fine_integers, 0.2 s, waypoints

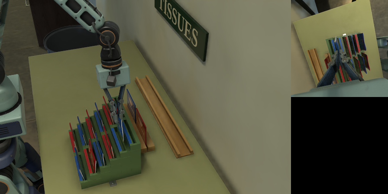R 400 -186 227, 0 -19 -98, -100 1 0, 2. Base. Camera 218 -1031 971, 25 75 -61, 95 -32 -1
40013,-18600,22699,21143,-21275,1962,150,0,0,0

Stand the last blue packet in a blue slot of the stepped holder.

39988,-18645,22309,21169,-21231,1971,10,-15,-18,0
